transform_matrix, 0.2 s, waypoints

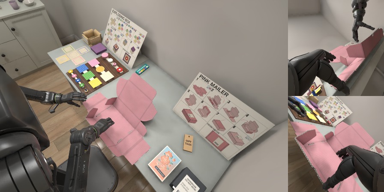R 293 -30 83, 11 4 -99, 93 34 12, 81, tips 12 -10 103, 18 89 104, 3 90 105, -10 90 102, -24 88 86. L 288 223 41, 61 -52 -59, -46 38 -80, 81, tips 13 11 103, 18 -89 104, 3 -90 105, -11 -90 102, -24 -88 86. Base. Camera 218 -381 858, 41 39 -82, 74 -67 5
right matrix: -0.346 0.932 0.109 0.293 0.938 0.344 0.043 -0.030 0.002 0.117 -0.993 0.083; gripper: 0.081; thumb: 0.012 -0.010 0.103; index: 0.018 0.089 0.104; middle: 0.003 0.090 0.105; ring: -0.010 0.090 0.102; little: -0.024 0.088 0.086
left matrix: -0.643 -0.457 0.614 0.288 -0.766 0.380 -0.519 0.223 0.003 -0.804 -0.594 0.041; gripper: 0.081; thumb: 0.013 0.011 0.103; index: 0.018 -0.089 0.104; middle: 0.003 -0.090 0.105; ring: -0.011 -0.090 0.102; little: -0.024 -0.088 0.086
base: 0.000 0.000 0.000

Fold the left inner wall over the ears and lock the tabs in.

right matrix: -0.204 0.969 0.139 0.285 0.979 0.203 0.026 -0.022 -0.003 0.141 -0.990 0.046; gripper: 0.080; thumb: 0.013 -0.010 0.104; middle: 0.003 0.089 0.105; ring: -0.011 0.090 0.102
left matrix: -0.635 -0.417 0.651 0.284 -0.773 0.334 -0.540 0.228 0.008 -0.845 -0.534 0.025; ring: -0.010 -0.091 0.102; little: -0.023 -0.087 0.086
